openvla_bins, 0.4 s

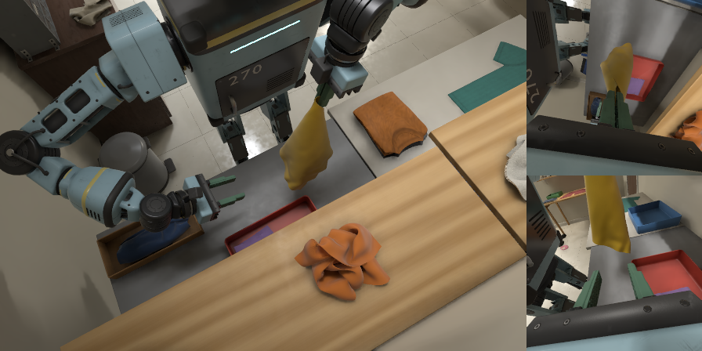R -73 33 846, 83 -25 50, 47 81 -36, 45. L 122 -158 678, -13 45 88, 47 81 -35, 2. Base. Camera 1045, -6 -37 -93

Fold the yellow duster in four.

128 128 128 128 128 128 104 128 128 128 128 128 128 8 128 128 128
